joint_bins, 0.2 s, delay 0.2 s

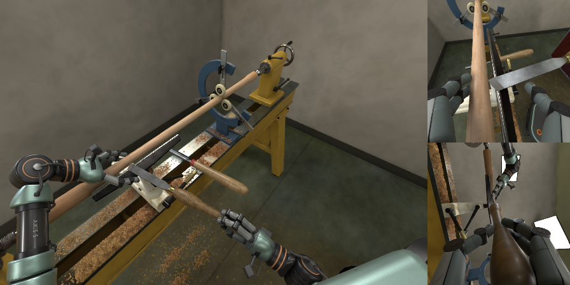R joints -45 8 119 -53 44 57, 343 -112 1116, 75 64 15, -9 -11 99, 12, tips 0 -15 143, 12 12 144, -12 16 146. L joints 22 11 96 -123 89 -149, 585 131 1136, 31 -72 -62, -93 -35 -6, 90, tips 0 54 146, 12 -54 147, -12 -53 147. Torso joints 896. Base. Head -17 46. Camera 132 -21 1659, 66 -21 -72, -29 -96 0

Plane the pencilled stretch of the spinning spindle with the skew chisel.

128 128 128 128 128 128 1 128 128 128 128 128 128 128 128 128 128 128 128 128 128 128 153 128 128 128 128 128 128 128 128 128 128 128 128 128 128 128
